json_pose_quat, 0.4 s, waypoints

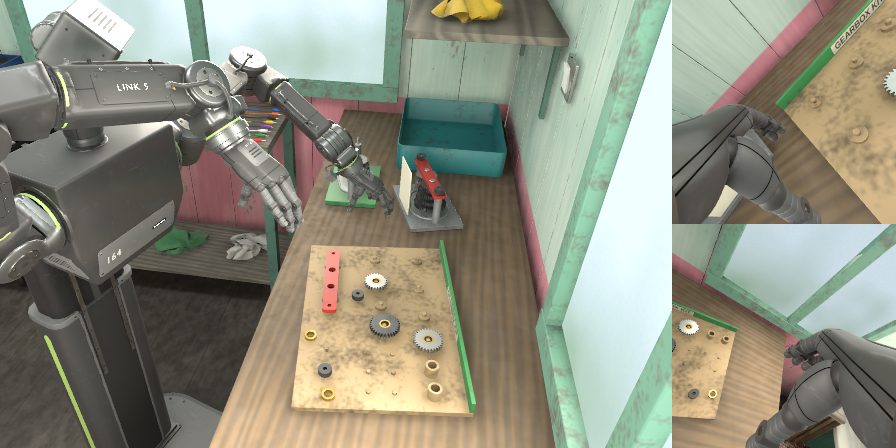R 424 8 416, 0 0 -100, 100 0 0, 81, tips 13 -10 103, 18 89 104, 3 90 105, -11 90 102, -24 88 86. L 380 498 112, -1 0 -100, -95 -31 1, 81, tips 12 9 103, 20 -88 105, 6 -87 105, -8 -33 56, -17 -33 50. Base. Camera 836 -567 883, -38 73 -57, 89 46 0
{"right": {"position": [0.424, 0.008, 0.416], "rotation": [0.000, 0.707, 0.707, -0.002], "gripper": 0.081, "thumb": [0.013, -0.010, 0.103], "index": [0.018, 0.089, 0.104], "middle": [0.003, 0.090, 0.105], "ring": [-0.011, 0.090, 0.102], "little": [-0.024, 0.088, 0.086]}, "left": {"position": [0.380, 0.498, 0.112], "rotation": [0.003, 0.810, -0.586, -0.006], "gripper": 0.081, "thumb": [0.012, 0.009, 0.103], "index": [0.020, -0.088, 0.105], "middle": [0.006, -0.087, 0.105], "ring": [-0.008, -0.033, 0.056], "little": [-0.017, -0.033, 0.050]}, "base": [0.000, 0.000, 0.000]}

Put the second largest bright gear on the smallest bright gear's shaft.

{"right": {"position": [0.425, 0.008, 0.416]}, "left": {"position": [0.470, 0.351, 0.069], "rotation": [0.001, 0.808, -0.590, 0.000], "gripper": 0.080, "index": [0.020, -0.087, 0.104], "middle": [0.006, -0.088, 0.105], "little": [-0.018, -0.033, 0.049]}}
